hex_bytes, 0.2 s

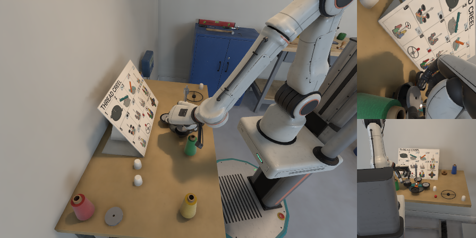R 65 593 611, 19 85 49, -93 -1 37, 30, tips 22 31 160, 22 103 162, 9 63 97, -14 59 86, -30 57 78. Base. Camera 666, 5 66 75, 100 -8 0

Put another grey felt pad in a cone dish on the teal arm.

80C800830800819800E2F800800800800800800800800800800800800800800800800800800
